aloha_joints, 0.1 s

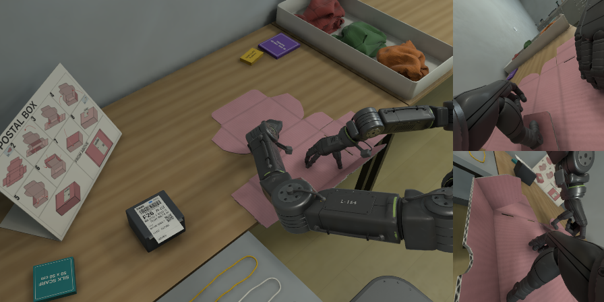R joints 42 27 -65 104 37 -62 22, 474 9 15, -1 1 -100, 71 71 0, 81, tips 13 -10 103, 18 90 104, 3 89 106, -11 90 102, -24 88 86. L joints 64 29 -79 64 107 -34 -48, 633 67 39, 13 -23 -97, -48 84 -26, 25, tips 14 -13 90, 14 -66 91, 5 -36 62, -8 -33 56, -18 -33 50. Torso joints 697. Base. Camera -7 832 1076, 50 -44 -74, -65 -76 1
[1.109, 0.502, -1.380, 1.109, 1.871, -0.597, -0.839, 0.31, 0.014, -0.013, 0.090, 0.014, -0.066, 0.091, 0.005, -0.036, 0.062, -0.008, -0.033, 0.056, -0.018, -0.033, 0.050, 0.732, 0.465, -1.140, 1.807, 0.642, -1.090, 0.382, 1.00, 0.013, -0.010, 0.103, 0.018, 0.090, 0.104, 0.003, 0.089, 0.106, -0.011, 0.090, 0.102, -0.024, 0.088, 0.086, 0.697, 0.000, 0.000, 0.000]

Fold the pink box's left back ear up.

[1.149, 0.410, -1.465, 1.005, 1.798, -0.637, -0.749, 0.32, 0.014, -0.013, 0.090, 0.013, -0.065, 0.091, 0.005, -0.036, 0.062, -0.008, -0.033, 0.056, -0.018, -0.033, 0.050, 0.739, 0.455, -1.147, 1.780, 0.664, -1.099, 0.367, 1.00, 0.013, -0.010, 0.104, 0.018, 0.089, 0.104, 0.004, 0.092, 0.107, -0.011, 0.090, 0.102, -0.024, 0.088, 0.086, 0.696, 0.000, 0.000, 0.000]
